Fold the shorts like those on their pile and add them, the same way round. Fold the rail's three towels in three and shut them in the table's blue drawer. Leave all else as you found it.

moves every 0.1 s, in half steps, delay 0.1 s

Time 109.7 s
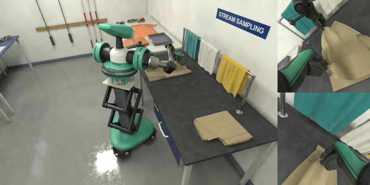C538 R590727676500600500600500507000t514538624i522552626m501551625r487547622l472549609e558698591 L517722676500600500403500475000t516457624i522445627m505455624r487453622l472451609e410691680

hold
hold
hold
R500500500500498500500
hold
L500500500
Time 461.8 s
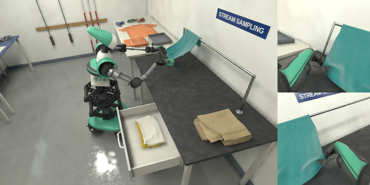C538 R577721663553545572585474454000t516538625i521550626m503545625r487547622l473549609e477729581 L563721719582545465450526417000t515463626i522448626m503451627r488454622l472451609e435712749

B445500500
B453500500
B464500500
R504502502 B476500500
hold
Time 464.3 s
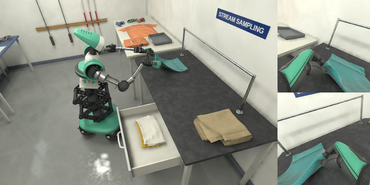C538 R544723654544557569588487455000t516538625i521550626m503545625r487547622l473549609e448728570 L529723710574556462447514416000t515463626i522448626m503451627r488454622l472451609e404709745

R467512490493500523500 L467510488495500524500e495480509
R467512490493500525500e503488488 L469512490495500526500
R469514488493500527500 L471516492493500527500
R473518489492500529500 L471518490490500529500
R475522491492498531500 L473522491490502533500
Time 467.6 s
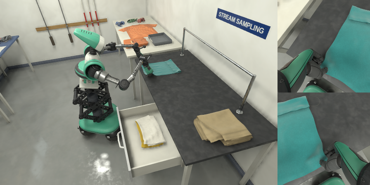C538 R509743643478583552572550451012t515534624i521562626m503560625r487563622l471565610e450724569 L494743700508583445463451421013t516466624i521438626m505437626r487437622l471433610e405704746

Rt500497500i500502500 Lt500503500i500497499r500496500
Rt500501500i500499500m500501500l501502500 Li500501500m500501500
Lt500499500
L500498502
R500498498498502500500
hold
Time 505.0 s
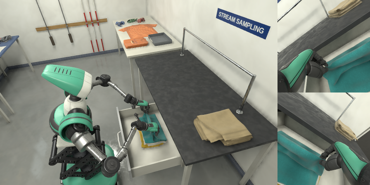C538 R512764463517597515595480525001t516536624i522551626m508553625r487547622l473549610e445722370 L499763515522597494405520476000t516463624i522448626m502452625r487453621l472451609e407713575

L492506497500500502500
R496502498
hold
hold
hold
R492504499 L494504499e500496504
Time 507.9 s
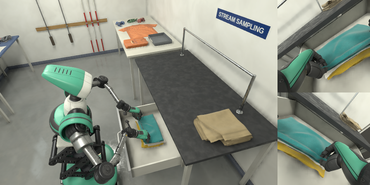C538 R492778458511598513596486524009t516536623i522558626m505560624r486562623l470564610e437724364 L480778510516598492403514479007t515463623i520442626m503441625r487438623l471437610e399719579

R500494500t500493500i500507499m499507500r501505500l501504499 L498492500t500507500i500493499m501494500r500496498l501495499
R500492500t500499500i500501500m500501500 L498490498t500501500e504490502
R498486498t500502500r500502500 L498488500t500499500i500501500
R498480498i500499500 L498482500r500499500
R498474498i500499500 L500474502
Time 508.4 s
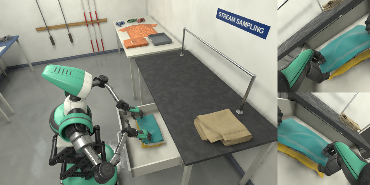C538 R492776458511598513596486525038t515520624i521573625m504573625r488572622l472575609e438723363 L480776510516598493403515479037t515480624i521427625m504427625r487427621l472426609e400717579

R502466498502500498500 L502466504
R506454499 L503454504500500498500
R512442499500498496500 L505442507500498496500
R514434498e513472495 L511432509e503470508
R516430498500500496500 L511430509500498498500e505468509
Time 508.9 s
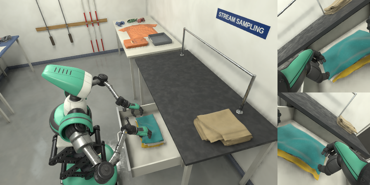C538 R494766458513598514596484525037t515521624i521572625m504573625r488573622l472575609e438720362 L480766511518598494404516478037t515479624i521428625m504427625r487427621l472426609e399714580

R518432498 L513432510500498496500e503470506
R516436498502500498500 L511438509
R516440498502498496500 L511440509500500498500
R514444498 L511442509500500498500
R514446500 L511446507500498496500
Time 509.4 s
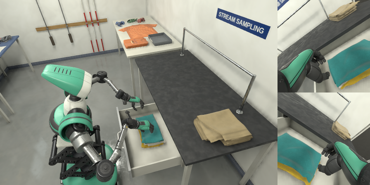C538 R498749457515598516595481525036t515521624i521572625m504573625r488573622l472575609e441714361 L484749514520598494404518477037t515479624i521428625m504427625r487427621l472426609e400707582

R514450500500500498500 L511452507
R514458500 L511458507
R512464499500500498500 L509464507500500498500
R506478501 L505478505
L500492502
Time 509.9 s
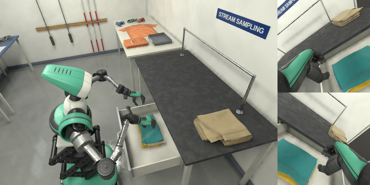C538 R502737457517597516595480525036t515521624i521572625m504573625r488573622l472575609e443711363 L487737516522597494405521477037t515479624i521428625m504427625r487427621l472426609e401703582

hold
hold
B499500500
B492500499
B479500498
R494496497 B464500497
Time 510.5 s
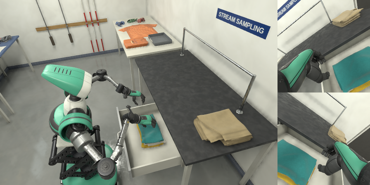C538 R502737457517597516595480525036t515521624i521572625m504573625r488573622l472575609e442711362 L486736516523597494405521477037t515479624i521428625m504427625r487427621l472426609e400703582

B451500496
B443500494
B440500494
B442500494
B447500495
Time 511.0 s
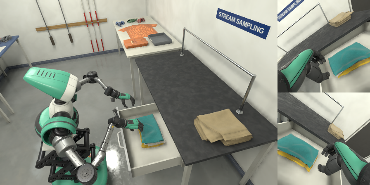C538 R477736448517597516595479524036t515521624i521572625m504573625r488573622l472575609e416711354 L462736507523597494405521478037t515479624i521428625m504427625r487427621l472426609e378703575

B457500496
B470500498
L506502501 B486500499
hold
hold
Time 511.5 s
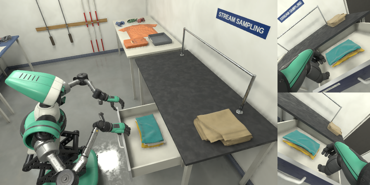C538 R457736441518597516595479522036t515521624i521572625m504573625r488573622l472575609e397711349 L443735501523597494405522479037t515479624i521428625m504427625r487427621l472426609e360703570

hold
hold
hold
hold
hold
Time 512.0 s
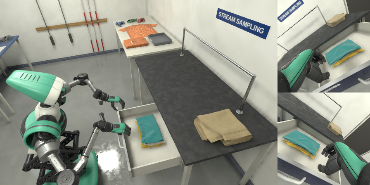C538 R458736441518597515595479522036t515521624i521572625m504573625r488573622l472575609e397711349 L444736501523597494404521479037t515479624i521428625m504427625r487427621l472426609e361703570

R492504503500500496500t500499500i500501500r500501500l501501500 L497498510
R479508508501500490500 L494496519502500498500
R471514511502502486500l500501500 L491496527502500496500
R468518512502502484500 L490496531502498496500
R466524514502502482500 L490496535504498497500
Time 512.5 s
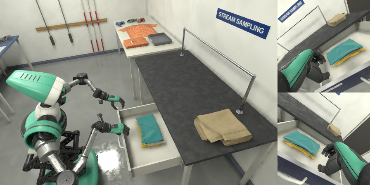C538 R455738443523596516594474522038t515520624i521573625m504573625r488574622l473576609e395712348 L444735504524597495405522479037t515479624i521428625m504427625r487427621l472426609e358702572

R462528516500502480500 L489496537505498495500
R458532517501502478500 L489496539505498495500
R455536519503500478500 L489494539505500495500
R453542519503502474500 L489494539505500495500
R451548518504502468500 L489494537505498495500
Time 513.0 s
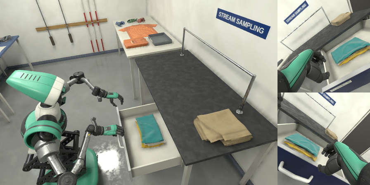C538 R446745447540590517588457520038t515520624i521573625m504573625r488574622l472576609e392719348 L441734514528596499406527479037t515479624i521428625m504427625r487427621l472426609e349701576

R451554518504502466500 L490494535505498495500
R454558517504502466500e476554519 L490494533505498495500
R462558517504504466500e481550524 L492494531505498495500
R472556519502502468500 L493494527505498495500
R482552518501502476500 L493494523504498497500
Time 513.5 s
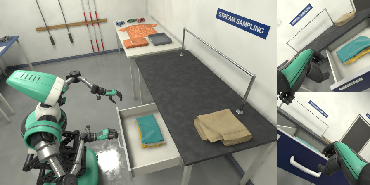C538 R435759451565574519572433516038t515520624i521573625m504573625r488574622l472576609e386732352 L439733524533594503408533479037t515479624i521428625m504427625r487427621l472426609e340700579

R488550517502502482500 L494496519504498498500
R492544513502500484500 L496494518504498498500
R495540511502500486500 L496496514504498497500
R497534510501500490500 L497496510
R497528508501500492500 L497498508502498498500
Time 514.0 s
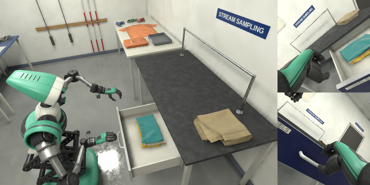C538 R432770456577561519559421514038t515520624i521573625m504573625r488574622l472576609e383741359 L438732529536593508409537479037t515479624i521428625m504427625r487427621l472426609e336699580

R498516504
R500506502500500498500
R500500500
hold
hold
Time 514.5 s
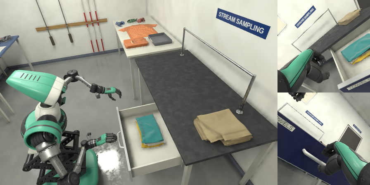C538 R431774457579558519556418514038t515520624i521573625m504573625r488574622l472576609e382743361 L438731530536593509410537478037t515479624i521428625m504427625r487427621l472426609e335699580

R506504501
R514508502
R520512504
R522514505500502500500
R522516505e511502511
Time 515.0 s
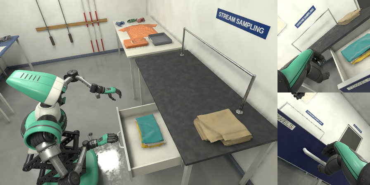C538 R434776457579558519556418514038t515520624i521573625m504573625r488574622l472576609e382744362 L438731530536593509410537478037t515479624i521428625m504427625r487427621l472426609e335699580

R522516505
R520514504
R516510502
R510506501
hold
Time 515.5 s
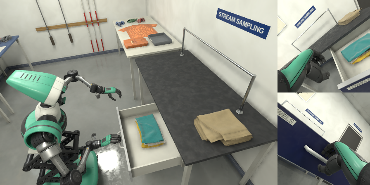C538 R439780458580558519556418513038t515520624i521573625m504573625r488574622l472576609e384744365 L438731530536593509410537478037t515479624i521428625m504427625r487427621l472426609e335699580

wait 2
Rt500505500i500496500m500496500r500495500l500494500
hold
Rt500505500i500496500m500496500r500495500l500495500
Rt500504500i500496500m500496500r500495500l500495500
Rt500504500i500496500m500496500r500495500l500495500
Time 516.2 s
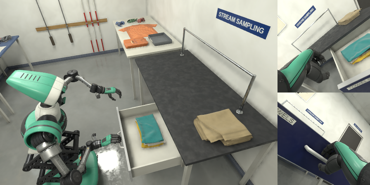C538 R439780458580558519556418513029t515525624i521569625m504569625r488569622l472570609e384744365 L438731530536593509410537478037t515479624i521428625m504427625r487427621l472426609e335699580

Rt500504500i500496500m500496500r500495500l500495500
Rt500504500i500496500m500496500r500495500l500495500
Rt500504500i500496500m500496500r500495500l501495500
Rt500504500i500496500m500496500r500495500l501495500
Rt500504500i500496500m500496500r500500499l500495500
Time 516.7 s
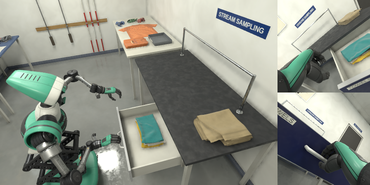C538 R439780458580558519556418513017t515531624i521563625m504563625r487562622l472562609e384744365 L438731530536593509410537478037t515479624i521428625m504427625r487427621l472426609e335699580

Rt500504500i500496500m499500500l500495500
Rt500504500i499500500m500501500l500495500
Rt500504500i500501500l500495500
Rt500507498i500494499m500496499l500501500
Rt502521491i499485495m500491497r500498499
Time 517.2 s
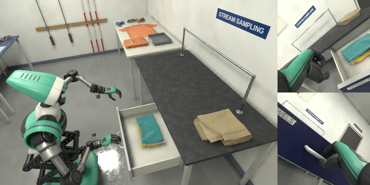C538 R439780458580558519556418513011t515536625i521562626m504562626r487562621l472554609e384744365 L438732530536593509410537478037t515479624i521428625m504427625r487427621l472426609e335699580

Rt504534482i499478491m501488495r501495499
Rt505536479i499477489m501488494r501495498
R498498500t505536479i498476489m501487494l500499500
Rt505536480
Rr500496499
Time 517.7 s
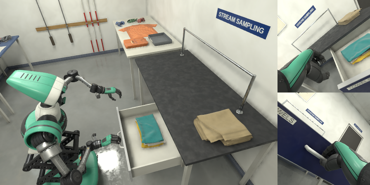C538 R440780458580558519556418514006t515539623i519560625m504560625r488561621l472557609e384744365 L438732530536593509410537478037t515479624i521428625m504427625r487427621l472426609e335699580

Ri497477490
hold
hold
B502500500
B504500500
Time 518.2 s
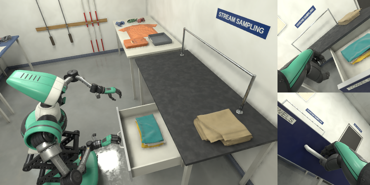C538 R440780458580558518556418513006t517538624i526559626m505560625r488561621l472556609e384744365 L438732530536593509410537478037t515479624i521428625m504427625r487427621l472426609e335699580

B506500500
B506500500
Rm500491496r500496499l501497499 B507500500
Ri495485492m500495498l502496499 B508500500
Rt505535480m500498499 B510500500
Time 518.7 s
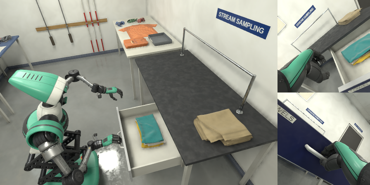C538 R442781459579558518556419514000t516539623i524552623m505553622r488558620l472557609e387745366 L441732530536593509410537478037t515479624i521428625m504427625r487427621l472426609e338699581

Ri496489494r500499500l502495498 B510500500
Rl502495498 B511500500
Rm500499500 B511500500
Ri499489495r500499500l503495498 L498498500 B511500500
B511500500
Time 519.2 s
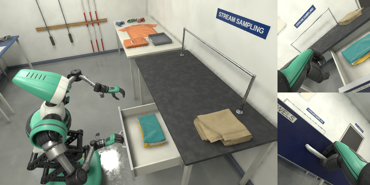C538 R447782460579558518556419515000t515541622i520551623m505552622r488556620l472557609e392745367 L446731532536593509410537478037t515479624i521428625m504427625r487427621l472426609e343699582

Rr500498500 B511500500
Rm499500500l502496499 B510500500
Rt506533481 B510500500
Rr501497499 B509500500
B509500500
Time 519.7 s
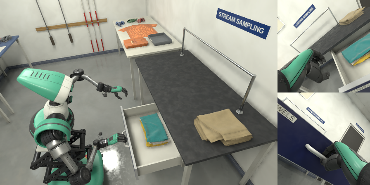C538 R452782462579558518556419515000t515541622i520551623m504552623r488555620l472558609e397745368 L451731533536593509410537478037t515479624i521428625m504427625r487427621l472426609e348699583

Rl502495498 B507500499
Rm501496498 B506500500
Ri500489495r500498499 B505500500
Rm500497498 B504500500
Ri499490495 B503500500
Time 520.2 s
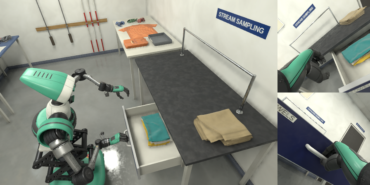C538 R456782462579558518556419515000t515541622i521551623m505551622r488555620l472558609e401745369 L455731534536593509410537478037t515479624i521428625m504427625r487427621l472426609e352699584

Rm500499499r500498499
hold
Rt506532482i500490496 B501500500
Rm500498499 B504500500
B506500500
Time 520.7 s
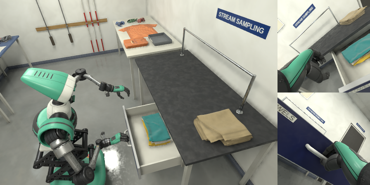C538 R457782463579558518556419515000t515541622i520551623m504551622r488554620l473558609e402745369 L455731534536593509410537478037t515479624i521428625m504427625r487427621l472426609e353699584

B507500500
Rr500497499 B507500500
Ri499491496 B508500500
B510500500
B511500499
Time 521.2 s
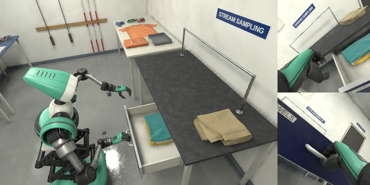C538 R460782463579558518556419515000t516541622i520551623m504551622r488554620l473558609e405744370 L459731535536593509410537478037t515479624i521428625m504427625r487427621l472426609e356699585

B511500499
Rr501497499 B510500500
Rt505532482 B510500500
Rl501496499 B510500500
Rr500497498 B510500500
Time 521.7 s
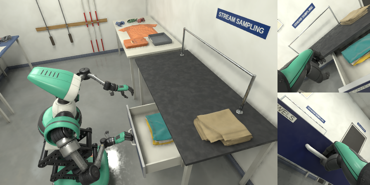C538 R466782465579558518556419515000t516541622i519551623m504551622r488554620l473558609e410745371 L464732536536593509410537478037t515479624i521428625m504427625r487427621l472426609e362699586

B509500500
Rl501495499 B507500500
Ri501492496 B506500500
B505500500
Rl501494498
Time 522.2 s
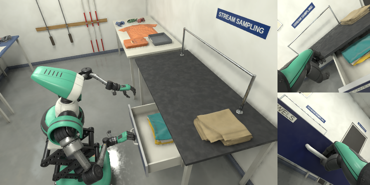C538 R470782466579558518556419515000t516541622i520551623m504551622r488554620l472558609e415745372 L469732537536593509410537478037t515479624i521428625m504427625r487427621l472426609e366699587

Rt505532483i499493497
B501500500
Rm500498498 B502500500
B504500500
Rt505532482 B505500500
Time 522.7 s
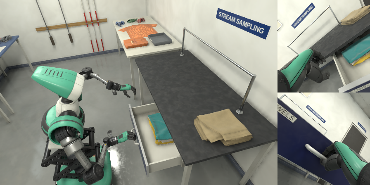C538 R471782466579558518556418515000t516541623i520551623m504551622r488553620l472557609e416744372 L470731537536593509410537478037t515479624i521428625m504427625r487427621l472426609e367699588

Rt505532483i500487493m500499500l502495499 B507500500
B508500500
Ri498488494 B509500500
Ri494492496m501499499 B509500500
Rl501495498 B510500500
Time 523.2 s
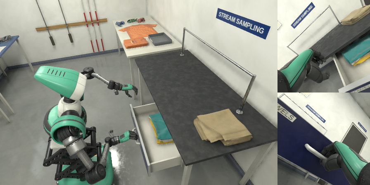C538 R475782466580558518556418514000t517540623i526548622m504550621r488552619l474556609e419744373 L473732538536593509410537478037t515479624i521428625m504427625r487427621l472426609e370699588

Ri495490495 B510500500
Ri499489494l501495498 B511500500
Ri500488494 B511500500
Rl501496499 B510500500
Ri498490494 B509500500
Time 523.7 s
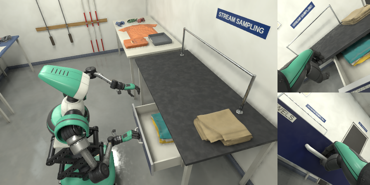C538 R480782468580558518556418514000t516540623i522549622m505550621r488552619l473556609e424745375 L479732539536593509410537478037t515479624i521428625m504427625r487427621l472426609e376699590

Ri499489494 B509500500
Rt505532483l501495498 B508500500
B507500500
Rt506534482i502488494m500498499r500499500 B505500500
B503500500
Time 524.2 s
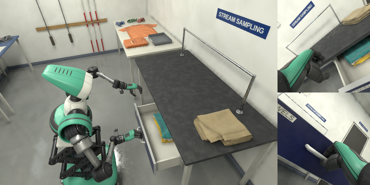C538 R484782469579558518556418514000t515540623i517549622m505550621r488552619l472556608e429745376 L483732540536593509410537478037t515479624i521428625m504427625r487427621l472426609e380699591

Ri501487494m500498500
Ri498488494r500498499 B501500500
B502500500
B504500499
B505500499
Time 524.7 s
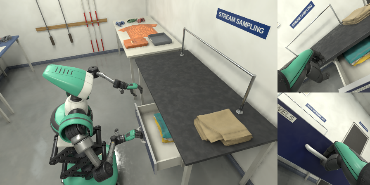C538 R485782469579558519556418514000t515540623i517549622m505549621r488552619l472556608e430745376 L484731541536593509410537478037t515479624i521428625m504427625r487427621l472426609e381699591

B506500500
Ri502487494m500498499 B508500500
B509500500
B510500500
Rl501496499 B510500500
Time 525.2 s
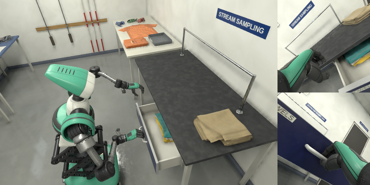C538 R488782470579558519556418514000t516540623i521548622m505548621r488552619l473556608e433745377 L487731541536593509410537479037t515479624i521428625m504427625r487427621l472426609e385699592

B510500500
B510500500
B510500500
B510500500
B509500500
